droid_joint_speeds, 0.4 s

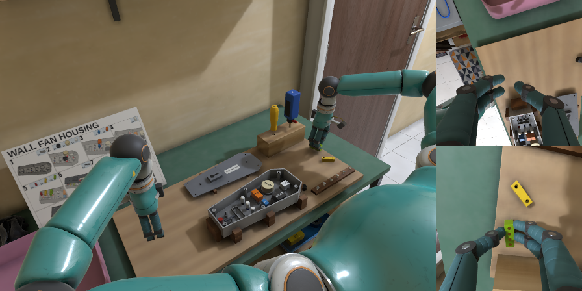R joints 109 89 -85 102 101 -79 -65, 505 -348 59, 0 3 -100, -20 98 3, 11, tips 0 -14 144, 12 14 146, -12 14 146. L joints 147 102 -107 119 -69 90 26, 415 337 175, 0 0 -100, 95 -30 0, 16, tips 0 17 146, 12 -16 147, -12 -15 146. Torso joints 380. Base. Camera -51 397 736, 70 -38 -60, -53 -85 -7

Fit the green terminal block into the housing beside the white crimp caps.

[0.19, -0.22, 0.15, 0.33, 0.03, -0.19, 0.68, 1.00, 0.000, -0.004, 0.003, 0.000, 0.003, 0.001, 0.000, 0.004, 0.001, 0.00, 0.00, 0.00, 0.00, 0.00, 0.00, 0.00, 0.87, 0.000, 0.000, 0.000, 0.000, 0.000, 0.000, 0.000, 0.000, 0.000, 0.000, 0.000, 0.000, 0.000]
